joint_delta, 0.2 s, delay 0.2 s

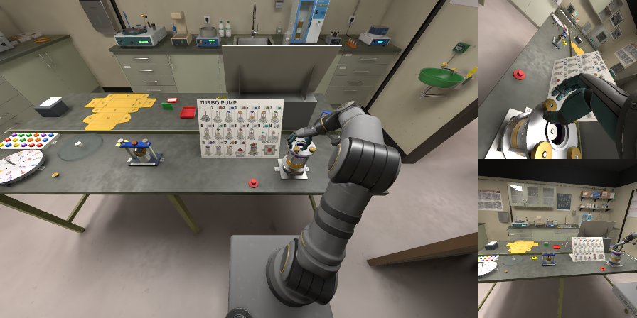R joints 23 27 -4 83 42 80 -109, 490 -88 202, 2 4 -100, 33 94 5, 33, tips 13 17 104, 20 62 105, 6 62 105. Torso joints 570. Base. Head 0 50. Camera 17 158 688, 64 0 -77, 0 -100 0

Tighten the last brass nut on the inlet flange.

R493689565209355783270499t500500500i500499500m500499500 B500500500
